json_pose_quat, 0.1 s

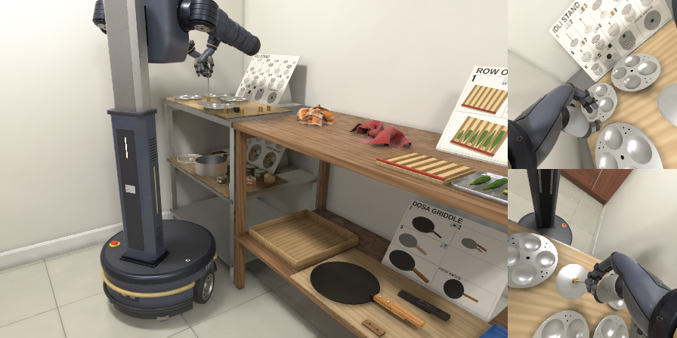R 504 -33 1009, 17 -20 -97, -63 73 -26, 0, tips 15 44 122, 22 49 123, 5 55 123, -10 40 62, -21 40 56. L 649 86 999, 0 0 -100, -77 64 0, 21, tips 15 -29 124, 24 -65 125, 6 -65 125, -10 -40 66, -21 -39 59. Base. Camera -1289 -903 1168, 90 30 -33, 33 -94 2
{"right": {"position": [0.504, -0.033, 1.009], "rotation": [0.044, -0.344, 0.930, -0.124], "gripper": 0.000, "thumb": [0.015, 0.044, 0.122], "index": [0.022, 0.049, 0.123], "middle": [0.005, 0.055, 0.123], "ring": [-0.010, 0.040, 0.062], "little": [-0.021, 0.040, 0.056]}, "left": {"position": [0.649, 0.086, 0.999], "rotation": [0.001, -0.424, 0.906, -0.001], "gripper": 0.021, "thumb": [0.015, -0.029, 0.124], "index": [0.024, -0.065, 0.125], "middle": [0.006, -0.065, 0.125], "ring": [-0.010, -0.040, 0.066], "little": [-0.021, -0.039, 0.059]}, "base": [0.000, 0.000, 0.000]}

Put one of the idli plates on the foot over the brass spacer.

{"right": {"position": [0.499, -0.020, 1.011], "rotation": [0.043, -0.341, 0.931, -0.125], "thumb": [0.017, 0.052, 0.118], "index": [0.021, 0.046, 0.122], "middle": [0.005, 0.051, 0.121], "ring": [-0.010, 0.040, 0.059], "little": [-0.021, 0.040, 0.054]}, "left": {"thumb": [0.015, -0.029, 0.125], "ring": [-0.010, -0.040, 0.067], "little": [-0.021, -0.039, 0.060]}}
